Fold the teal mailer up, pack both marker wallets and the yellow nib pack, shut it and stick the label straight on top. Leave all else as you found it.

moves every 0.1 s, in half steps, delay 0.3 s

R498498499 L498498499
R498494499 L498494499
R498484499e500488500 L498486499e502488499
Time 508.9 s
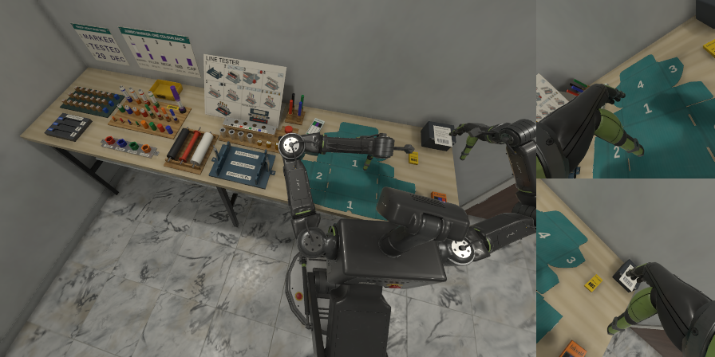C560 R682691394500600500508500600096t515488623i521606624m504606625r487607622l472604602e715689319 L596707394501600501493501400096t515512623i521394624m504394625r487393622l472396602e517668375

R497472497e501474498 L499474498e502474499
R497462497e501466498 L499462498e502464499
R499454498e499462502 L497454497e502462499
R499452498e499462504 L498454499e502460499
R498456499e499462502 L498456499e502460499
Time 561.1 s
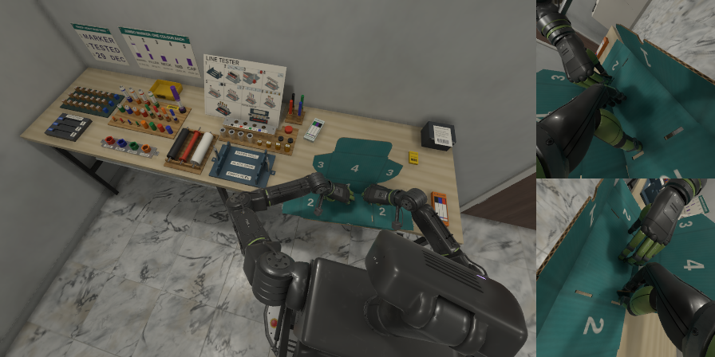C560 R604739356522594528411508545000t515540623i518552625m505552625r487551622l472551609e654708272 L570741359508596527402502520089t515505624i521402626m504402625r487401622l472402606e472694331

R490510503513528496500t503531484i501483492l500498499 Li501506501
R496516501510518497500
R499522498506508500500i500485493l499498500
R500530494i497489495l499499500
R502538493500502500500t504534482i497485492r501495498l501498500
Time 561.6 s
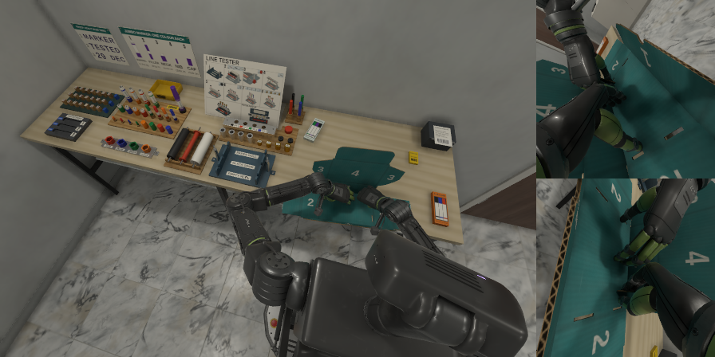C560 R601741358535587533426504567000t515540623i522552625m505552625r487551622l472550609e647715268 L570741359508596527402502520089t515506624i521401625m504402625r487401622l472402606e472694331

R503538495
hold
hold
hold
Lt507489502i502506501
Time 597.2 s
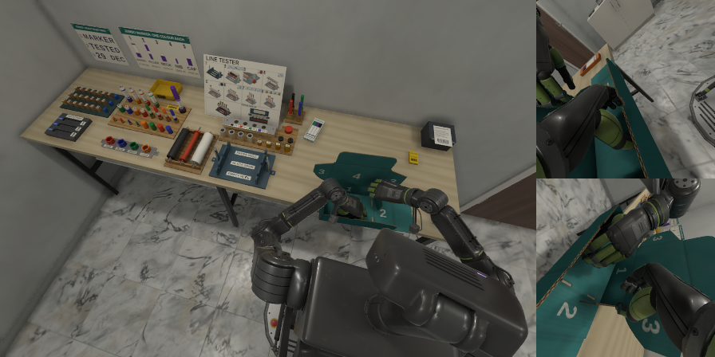C560 R607721355515588546404501529026t515526624i521567626m504567625r488568622l473570610e663700269 L579740340503600503402502521074t515497624i521409625m504408625r487411622l472407608e493719313

L491496538513504496500t500498500i500501500m500501500
L491494538513502494500t500493500i500504500m500503500
L490494536513502494500t500503500i500501500l499496499
L490494536513504496500
L492494536513504496500l499496499
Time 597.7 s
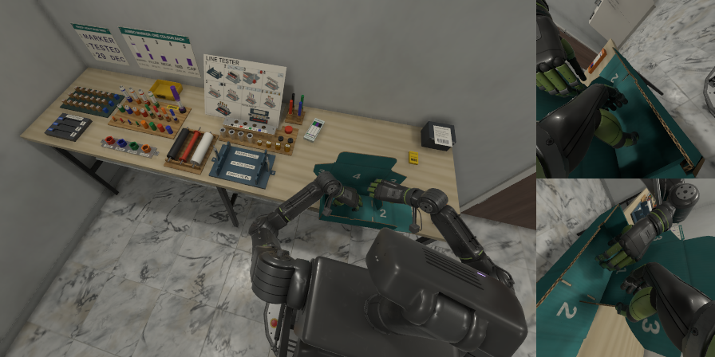C560 R607721355515588546404501529026t515526624i521567626m504567625r488568622l473570610e663700269 L577739352507599515403503524062t515490624i521413625m504412625r487413622l473415610e491716316

L494496523
hold
hold
Ll500501500
hold
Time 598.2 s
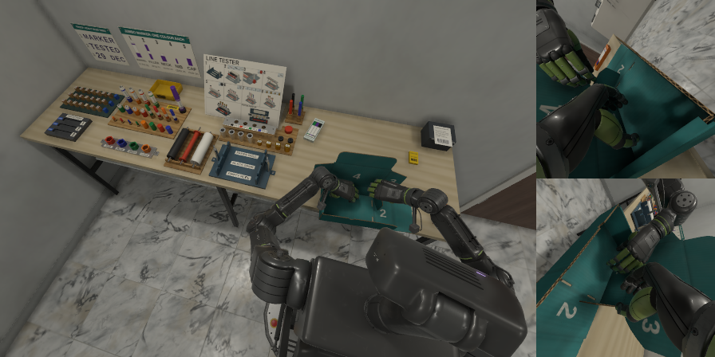C560 R607721355515588546404501529026t515526624i521567626m504567625r488568622l473570610e663700269 L575738360511596524404504527063t515492624i521414625m504414625r487413622l472410609e489715318

hold
R505498490492512509500t500488500i500512500m500513500r500511500l499512500 L497500490500490500500
R513498481484524517500t500476500i500524500m500523500r500524500l499522498 L497504484502482499500
R516498476482526518500t500470501i500533500m500530501r500528501l498528494 L498514486502486499500
R516498478482526518500t501476500i500524499m500524501r500524500l500520493 L498522492500494500500
R515498481481528520500t500484497m500517499r500514499l500512495 L498522499
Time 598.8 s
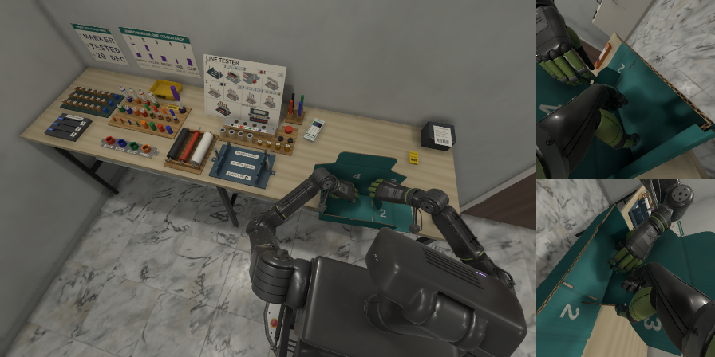C560 R608721353513590542406498535039t515520624i521574626m504574625r488574622l472577610e664700268 L575738359509596525402504522063t515492624i521414625m504414625r487413622l472411609e489715317

R512498484483528520500t500492498i500505499r500509499l501506497 L498518501
R510500486482528518500r500505499 L498524501
R512500490482526518500 L496528501t501499501
R511500495481528520500 L495528504
R510500497481528520500 L495528504t502498501i501499500
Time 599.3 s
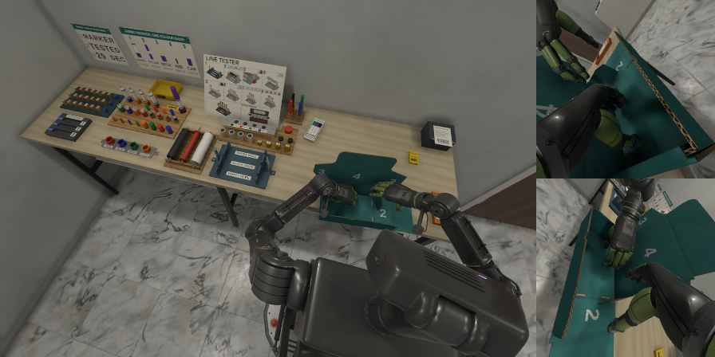C560 R612721347505597523420489559096t515488623i521603625m504605625r487605622l472604602e665700263 L575741358508596526402504517065t514494624i521414625m504414625r487413622l472411609e488717314

R508502498482526518500 Lt503498501
R508502500482526518500 Lt503497501
R508502500483528520500 Lt503497501
R506502500483528520500 Lt504497501
R506502500482526518500
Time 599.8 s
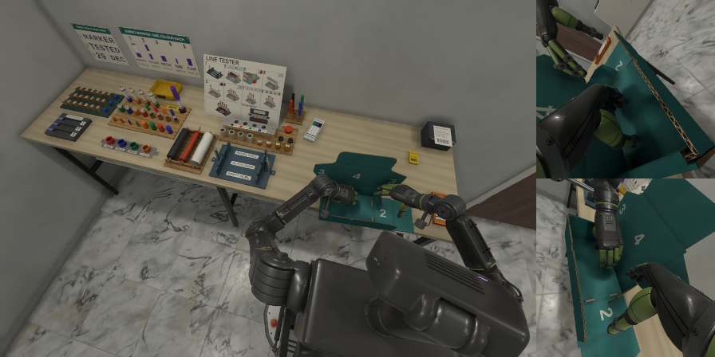C560 R614721344490599507440489579096t515488623i521606624m504606625r487607621l472605602e666701260 L575741358507596527401503517065t514494624i521414625m504414625r487413622l472411609e488717314

R506500500482526518500 Lt504496501
R506502500481526519500 Li501498500
R507502502481528520500 Li501498501
R505502503483528520500 Lt504496501
R505502503482526518500 L494530502
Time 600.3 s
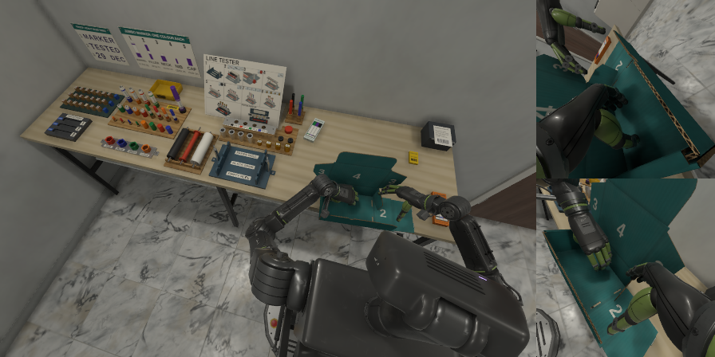C560 R616721343472596495465494594096t515488623i521606624m504606625r487607621l472605602e665703258 L575741358507596527401503517065t514494624i521414625m504414625r487413622l472411609e488717314

R505504503482526518500 Lt504495501
R505504503483528520500
R505504503483528520500 Lt502495501i500499500m500501500
R505506503482526518500 Lt501492500i500502500m500502500
R505506503481526519500 Lt501488500i500504500m500503500
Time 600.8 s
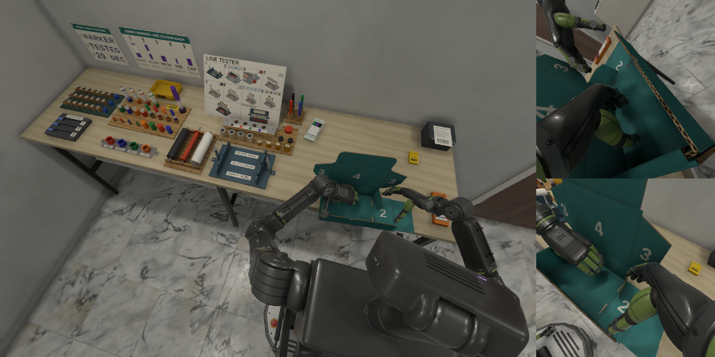C560 R617722342453588490491507599096t515488623i521606624m504606625r487607621l472605602e664704256 L575741358508596527401503517064t514493625i521414626m504414625r487413622l472411609e488717314

R505506503481526519500
R506508505483526520500
R506510505483528520500 Lt502491500i500503500m500499500
R505512503482528518500 Lt502493500i500502500
R506512505482526518500 Lt502495500i500501500
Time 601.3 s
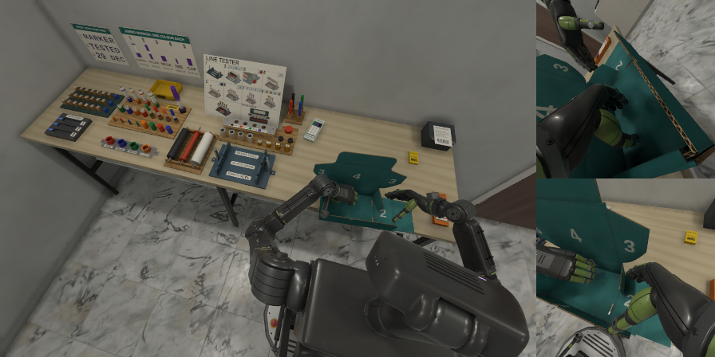C560 R617723342435575490513524596096t515488623i521606624m504606625r487607621l472605602e663706254 L575741358507596527401503517063t514493624i521414626m504417625r487413622l472411609e488717314

R506512505483526520500 Lt502496500m500499500
R505512503484524517500 Lt502496500m500499500
R502508501488516510500 Lt502497501i501500500
Lm500499500
Lt502497501
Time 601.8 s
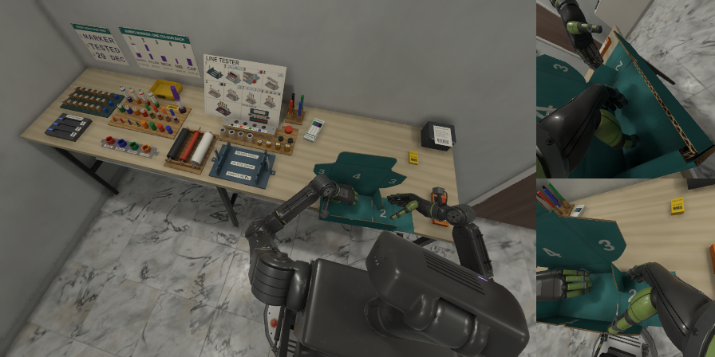C560 R618726343421561498531544585096t515488623i521606624m504606625r487607621l472605602e661709251 L575741358508596527401503517064t513494624i520414626m504415625r487413622l472411609e488717314

R499500504
R497500503500500500500
R481502491501502502500 Lt502498500
R461504483502506501500
R453504483502508501500
R450502488501510502500
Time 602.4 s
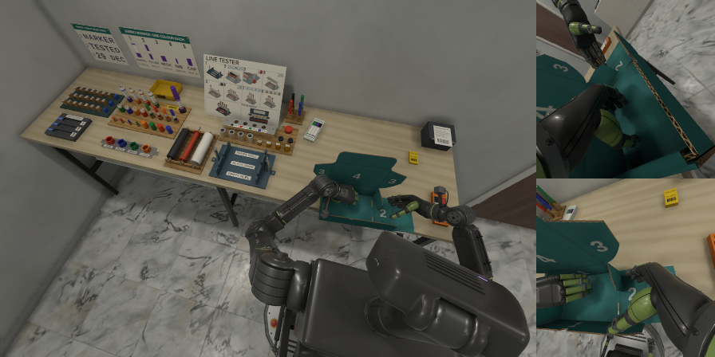C560 R619726343419558500534547581096t515488623i521606624m504606625r487607621l472605602e661710250 L575741358508596527401503517064t513494624i520415625m504414625r487413622l472411609e488717314

R448504495502512501500
R447504504504512501500
R448504514504512501500
R453502523504514499500
R457502530502516499500
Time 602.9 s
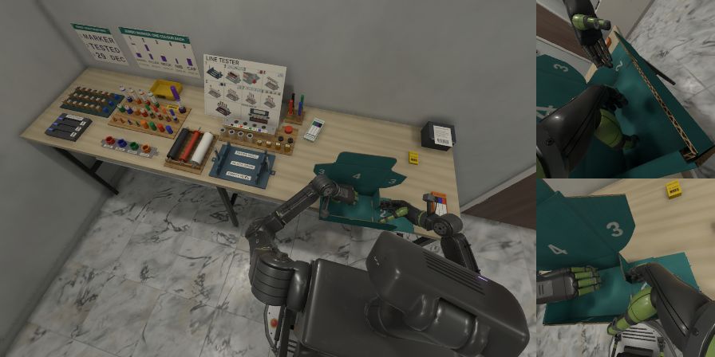C560 R607727338418557508540546580096t515488623i521606624m504606625r487607621l472605602e656714245 L575741358508596527401503517065t513494624i521415625m504414625r487413622l472411609e488717314

R461502535502516499500i500499500
R469502541504516499500
R475502541504516499500i500499500
R485502527502510499500i500499500
Ri500498501
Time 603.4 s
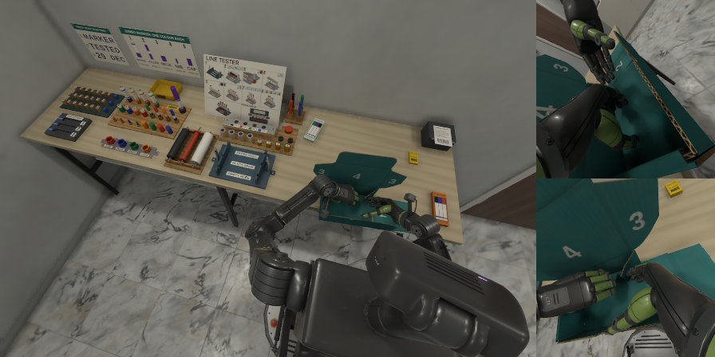C560 R594727344421557521551543575096t515488623i521606624m504606625r487607621l472605602e645721250 L575741358508596527401503517065t513494623i521414625m504414625r487413622l472411609e488717314

Ri500497501
R501500504i501495502
Ri501494502
R502500499i501494502
R514500479498490501500i500497500
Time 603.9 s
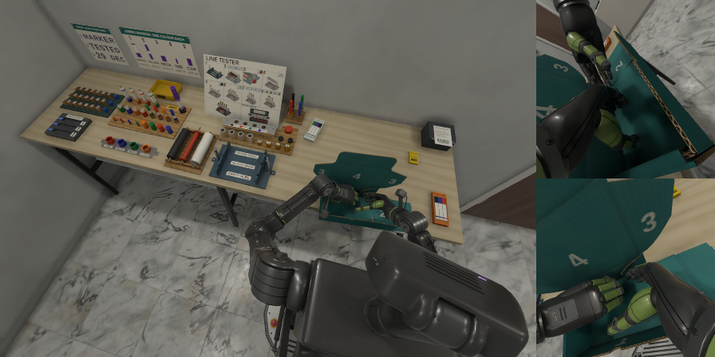C560 R591727350423557528557541571096t515488623i520603625m504606625r487607621l472605602e640723254 L575741358508596527401503517065t513494623i521414625m504414625r487413622l472411609e488717314

R531500459496480501500
R545498457494478502500
R554498465494480502500i500506499
R563498479494482502500i500509499
R565498488494486502500i500508498
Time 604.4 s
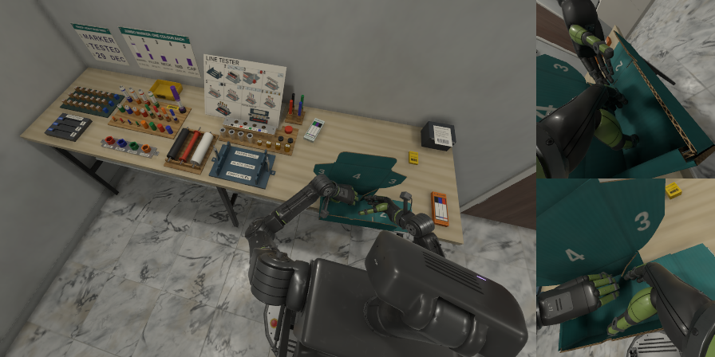C560 R594727345421557522551542575096t515488623i521595626m504606625r487607621l472605602e645721250 L575741358508596527401503517064t513494623i521414625m504414625r487413622l472411609e488717314

R565492480494492506500
R561488467493500511500
R549490454491508519500i500501500
R535492445488514529500e504488425
R527494444487516531500e496492426 Le500510487
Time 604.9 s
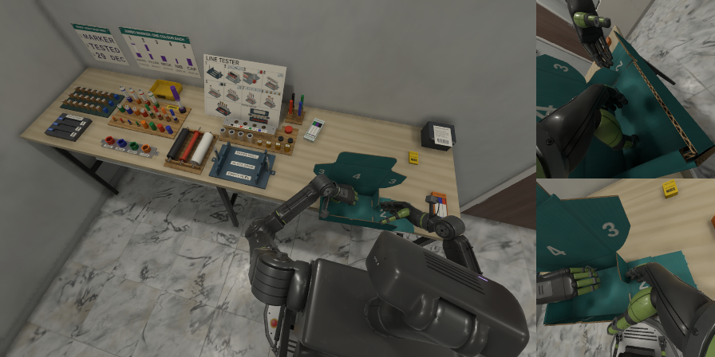C560 R611726336417555507539548579096t515488623i521605624m504606625r487607621l472605602e659712242 L575741358508596527401504517065t513494623i521414625m504414625r487413622l472411609e488717314

R523496445487516531500e492492427
R519498452485516532500
R516500457485518532500
R508502466487516531500
R500502473487516533500
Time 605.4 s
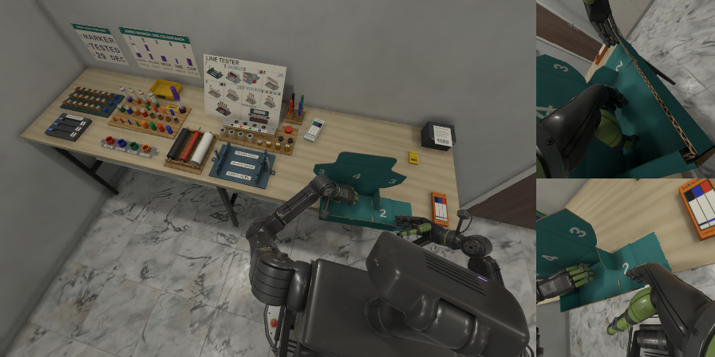C560 R621723321407534514534564568096t515488623i521606624m504606625r487607621l472605602e660708223 L575741358508596527401504517065t513494623i520415625m504414625r487413622l472411609e489718313

R496502480487516533500
R491504486487516531500
R484504488487516531500
R478502490487516531500
R475502493487516531500
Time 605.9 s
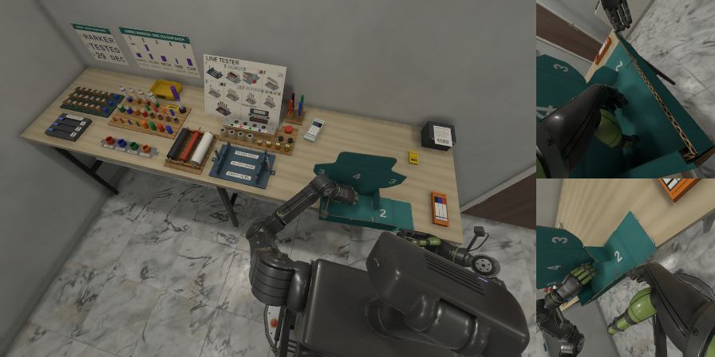C560 R624722312404507527521581554096t515488623i521606624m504606625r487607621l472605602e654709210 L575741358508596527401504517065t513494623i520415625m504414625r487413622l472411609e489718313

R474502496488516529500
R482500497491510517500
R492500502
R499500504
R499500504500500500500
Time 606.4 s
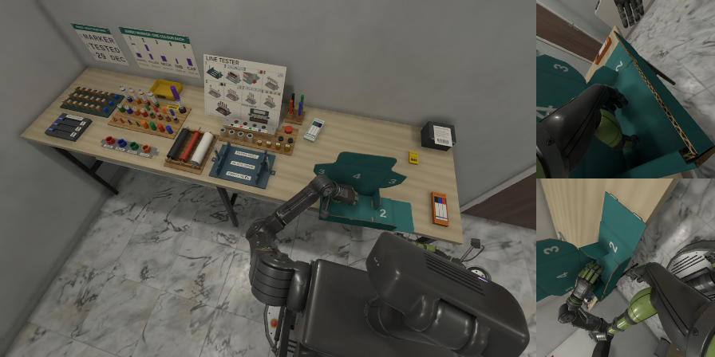C560 R618722309411484542503591542096t515488623i521606624m504606625r487607621l472605602e645712203 L575741358508596527401504517065t513494623i520415625m504414625r487413622l472411609e489718314

R500500508
R500500527
R500500548502498499500
R503502558511490495500
R506504559518480490500
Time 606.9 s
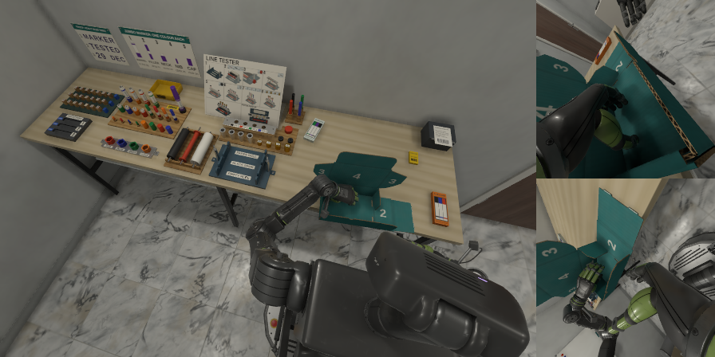C560 R617722309412482544501592540096t515488623i521606624m504606625r487607621l472605602e644712203 L575741358508596527401504517065t513494623i520415625m504414625r487413622l472411609e489718314

R501502556517474488500
R491500553514470490500
R483498547514468490500
R477498542515470487500i502501500
R471498536517470486500
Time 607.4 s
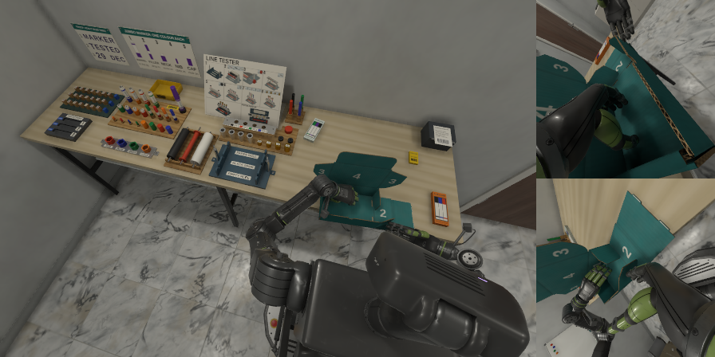C560 R618722322406483530500587550096t515488623i520605624m504606625r487607621l472605602e650716220 L575741358508596527401504517065t513494623i520415625m504414625r487413622l472411609e489718314

R468496531514470485500
R466494525514472483500
R466494519511472482500i499500500m500501500
R466494511511472482500
R464494505513472481500
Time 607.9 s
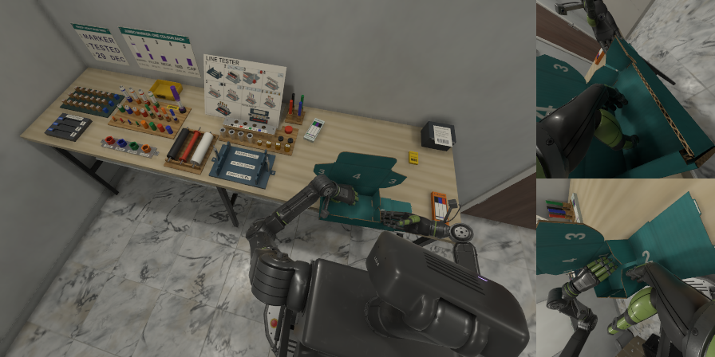C560 R611722331400492498493579561096t515488623i522606624m504606625r487607621l472605602e653717240 L575741358508596527401504517065t513495623i520415625m504414625r487413622l472411609e489718313

R464496499513472481500
R465496496513472481500
R468496491515472481500m500500501
R469496487516472483500
R472498484516474483500m500499501
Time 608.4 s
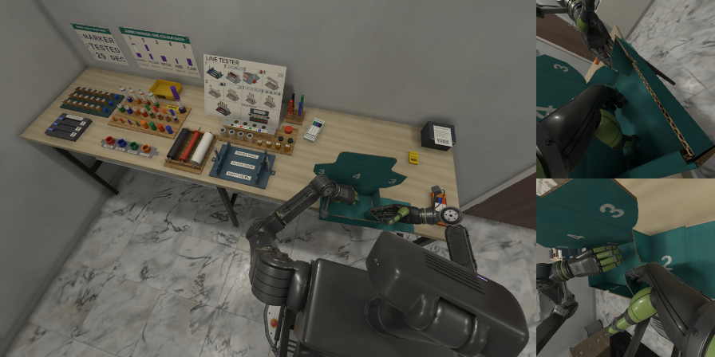C560 R602721331405512472489572568096t515488623i521606624m504607625r487607621l472605602e654715253 L575741358508596527401504517065t513494623i520415625m504414625r487413622l472411609e489718313

R475498480514474485500
R486500488508484491500
Rm500499500
R499500502500498500500
Rm500499499
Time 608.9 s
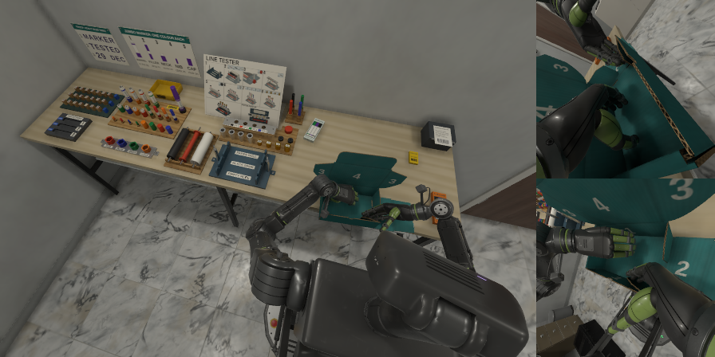C560 R595721326419532452481564575096t515488623i521606624m504607626r487607621l472605602e655713259 L575741358508596527401504517065t513494623i520415625m504414625r487413622l472411609e489718314

Rr500499501
R501500504499502502500
R510500514494512506500
R519502521487522512500
R524504522484526515500
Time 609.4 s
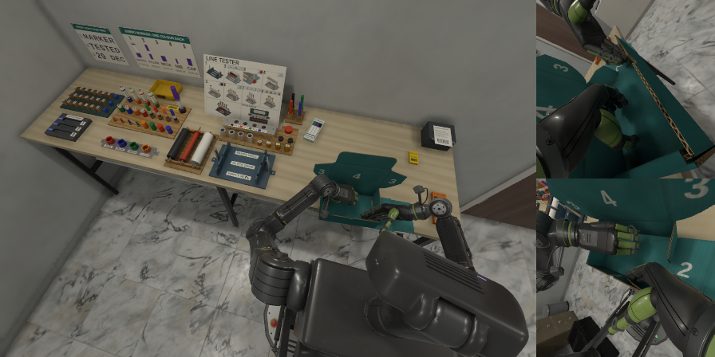C560 R594721325420534450480563575096t515488623i521606624m504606625r487607621l472605602e655713260 L575741358508596527401504517065t513494623i520415625m504414625r487413622l472411609e489718314

R527504521484526515500e492510481
R529502518484526517500m500501500
R529504514486526517500
R532504509486526517500
R532504503487526519500r500500499
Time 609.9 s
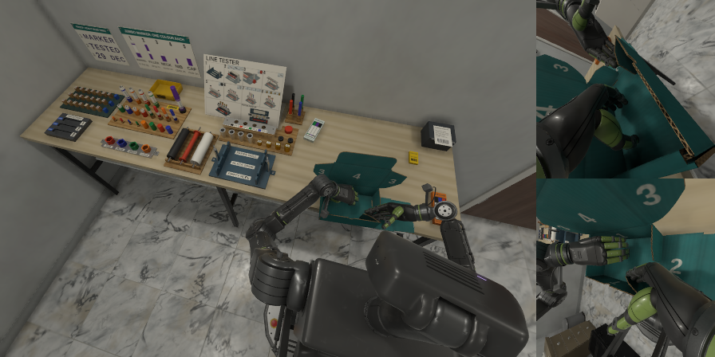C560 R599721330409520463486569571096t515488623i521606624m504606625r488607622l472605602e654714256 L575741358508596527401504517065t513494623i520415625m504414625r487413622l472411609e489718313

R535506500487526519500
R536506495488526516500
R538506488488526516500
R537506484490526516500
R524504490492516509500
